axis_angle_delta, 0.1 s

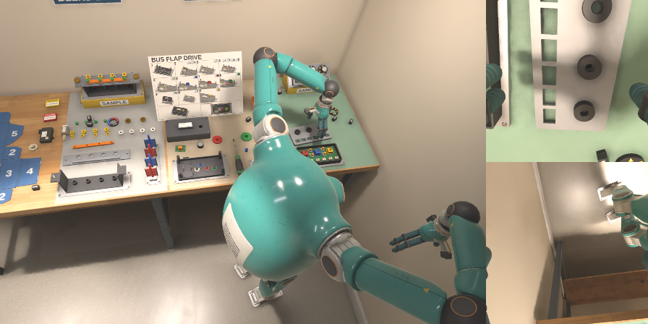R 290 -301 245, 0 0 -100, -93 36 0, 126, tips 0 -75 146, 12 74 147, -12 74 147. L 376 355 73, -2 -1 -100, 17 99 -1, 108, tips 0 63 145, 12 -62 147, -12 -62 147. Base. Camera -441 -333 1217, 30 46 -83, 89 -44 8

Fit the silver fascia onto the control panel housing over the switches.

right position: 0.0 0.0 0.0
left position: -0.1 0.5 -0.5; rotation: 0.70 -0.42 0.58 0.9; gripper: 10.8; thumb: 0.0 0.0 0.0; index: 0.0 -0.1 0.0; middle: 0.0 0.0 -0.1
base: 0.0 0.0 0.0
